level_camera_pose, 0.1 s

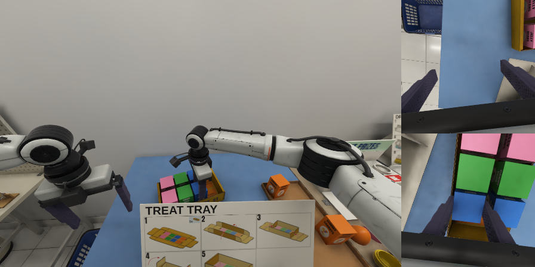R -6 493 342, 0 100 0, -34 0 94, 54. L -286 414 203, 0 100 0, 94 0 34, 128. Base. Camera 1376, 0 54 84, 100 0 0
R499623335500600500466500594054 L429603301500600500594500534128 B500500500

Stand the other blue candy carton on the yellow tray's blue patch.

R499625336500600500466500594069
